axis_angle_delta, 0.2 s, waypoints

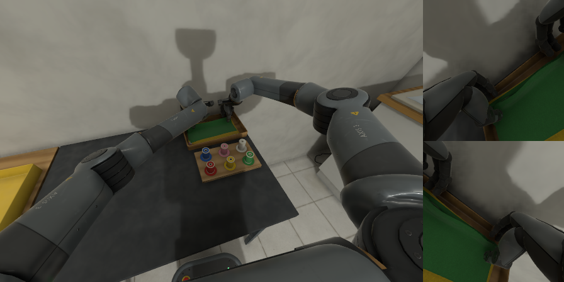R 738 -225 30, -9 -1 -100, 99 9 -9, 33, tips 17 22 123, 26 71 124, 6 71 124, -13 40 66. L 722 -43 34, -8 0 -100, -99 -9 8, 32, tips 17 -22 123, 26 -71 124, 6 -71 125, -13 -40 66. Base. Head -12 48. Camera 127 -16 553, 65 -14 -74, -21 -98 0

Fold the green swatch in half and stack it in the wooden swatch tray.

right position: 0.2 0.0 0.0; gripper: 3.3; thumb: 0.0 0.0 0.0; index: 0.0 0.1 0.0; middle: 0.0 0.1 0.0; ring: 0.0 0.0 -0.1
left position: 0.2 0.0 0.0; rotation: -0.27 -0.94 0.23 0.1; gripper: 3.2; thumb: 0.0 0.0 0.0; index: 0.0 0.0 0.0; middle: 0.0 0.0 -0.1; ring: 0.0 0.0 -0.1
base: 0.0 0.0 0.0
head: 0.1 0.0
